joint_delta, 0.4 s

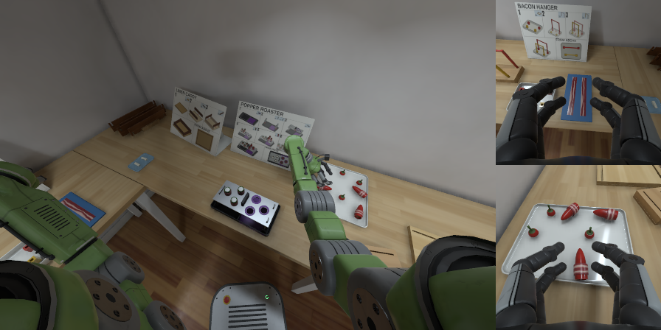R joints 3 29 30 31 83 132 -37, 560 -408 87, -29 -72 -64, -93 36 1, 40, tips 19 -28 147, 18 28 147, -18 28 146, -18 -28 147. L joints 51 -12 77 66 140 93 -107, 415 681 313, 35 74 -58, 90 -43 0, 40, tips 18 28 147, 18 -28 147, -18 -28 147, -18 28 147. Torso joints 758. Base. Camera 112 -4 741, 65 -3 -76, -5 -100 0

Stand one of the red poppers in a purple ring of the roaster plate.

R503508476504522479527499i500500500m500500500r500500500 L500500500500499500500501t500501500i500500500m500500500r500500500 B500500500
